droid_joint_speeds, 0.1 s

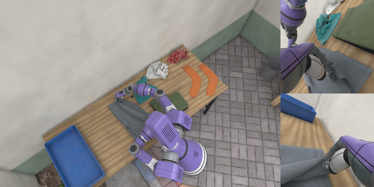R joints 77 52 -53 52 113 -42 -48, 639 -390 66, 18 23 -96, 91 34 25, 0, tips 17 45 122, 20 60 126, 4 57 125, -12 51 122. L joints 92 -17 -94 107 34 -95 56, 271 -238 122, 15 19 -97, -54 84 8, 0, tips 16 -45 122, 21 -58 126, 5 -52 123, -12 -50 122. Torso joints 425. Base. Camera 144 354 1983, 14 -41 -90, -97 -24 -5

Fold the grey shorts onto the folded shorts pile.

[-0.34, -0.14, 0.42, -0.31, 0.50, -0.02, -0.71, 1.00, 0.000, 0.000, 0.000, 0.000, 0.000, 0.000, 0.000, 0.000, 0.000, 0.000, 0.000, 0.000, -0.61, -0.24, -0.20, -0.43, -0.60, -0.09, -0.35, 1.00, 0.000, 0.000, 0.000, 0.000, 0.000, 0.000, 0.000, 0.000, 0.000, 0.000, 0.000, 0.000, 0.016, 0.000, 0.000, 0.00]
